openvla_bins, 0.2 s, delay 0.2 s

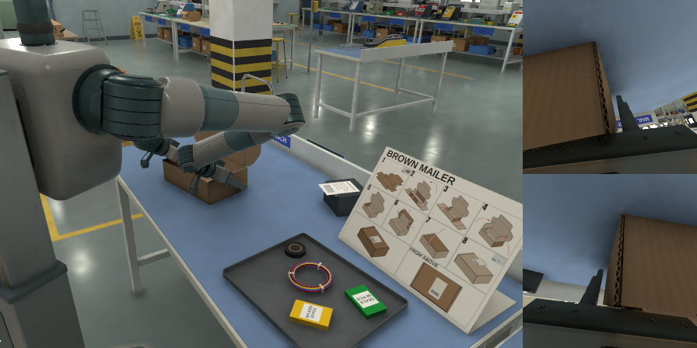R -84 38 1428, 52 33 79, -73 -31 61, 32. L -270 -41 1588, 51 32 80, -71 -37 60, 32. Base. Camera 684, 1 -90 -43

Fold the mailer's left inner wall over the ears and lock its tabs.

128 127 126 125 129 128 65 127 125 125 119 127 129 63 128 128 128
